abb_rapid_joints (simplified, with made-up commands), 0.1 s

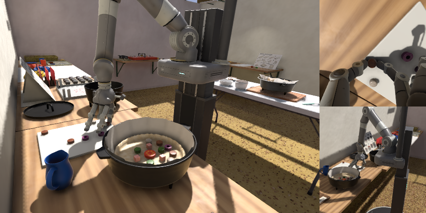R joints 26 43 0 128 -2 9 -60, 412 -169 35, 0 0 -100, 86 52 0, 23, tips 0 -26 176, 30 123 159, 0 20 178, -30 122 159. Torso joints 836. Base. Camera 810 601 439, -66 -66 -35, -72 70 5
MoveAbsJ [26.0,43.5,0.2,128.3,-1.8,9.4,-59.9], v10, fine, tool0;
g_MoveTo 22.6;
Set_thumb [0.0,-25.8,176.0];
Set_index [30.3,122.6,158.8];
Set_middle [0.0,20.1,178.1];
Set_ring [-30.3,122.1,159.3];
Set_torso [835.9];
Set_base [0.0,0.0,0.0];

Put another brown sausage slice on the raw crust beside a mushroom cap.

MoveAbsJ [26.9,42.8,0.9,128.7,-1.9,9.5,-60.2], v40, fine, tool0;
g_MoveTo 20.7;
Set_thumb [0.0,-24.8,176.0];
Set_index [30.3,119.6,160.8];
Set_middle [0.0,18.6,177.6];
Set_ring [-30.3,120.4,160.1];
